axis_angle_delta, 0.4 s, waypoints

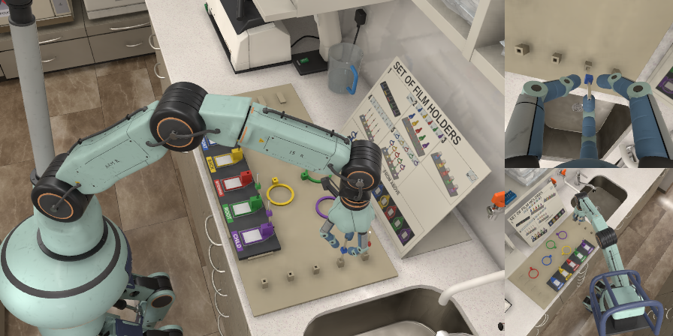R 530 -278 99, 0 0 -100, 97 -26 0, 25, tips 0 -21 146, 18 10 147, -18 10 147. Base. Camera 145 -868 1086, 19 65 -74, 96 -29 -1

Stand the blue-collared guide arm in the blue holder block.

position: 0.1 0.1 -0.6; rotation: 0.55 0.22 -0.81 0.6; gripper: 2.0; thumb: 0.0 0.4 0.0; index: -0.5 -0.3 0.0; middle: 0.4 -0.3 0.0
base: 0.0 0.0 0.0
